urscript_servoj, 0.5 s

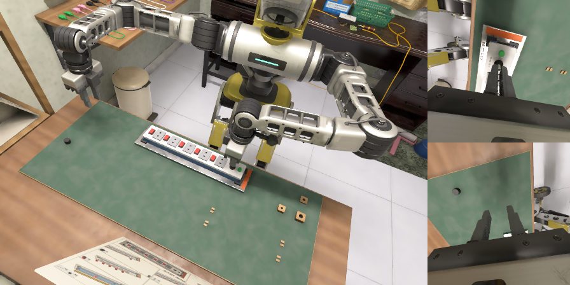R joints 113 93 -103 101 -89 100 -76, 339 -501 132, 0 0 -100, -99 11 0, 32. L joints 95 16 -95 106 -86 85 -7, 363 -2 89, 0 0 -100, 99 -10 0, 5. Torso joints 321. Base. Camera 824 10 728, -62 -11 -78, -31 94 11
servoj([1.9646, 1.6228, -1.7942, 1.7592, -1.5610, 1.7428, -1.3233]) # right
rq_move(181) # right
servoj([1.6666, 0.2763, -1.6589, 1.8434, -1.4947, 1.4895, -0.1141]) # left
rq_move(243) # left
set_torso([0.321])
set_base([0.000, 0.000, 0.0000])

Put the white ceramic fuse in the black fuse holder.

servoj([1.6434, 0.2743, -1.6798, 1.8434, -1.5241, 1.4684, -0.1111]) # left
rq_move(241) # left
set_base([0.000, 0.000, 0.0002])
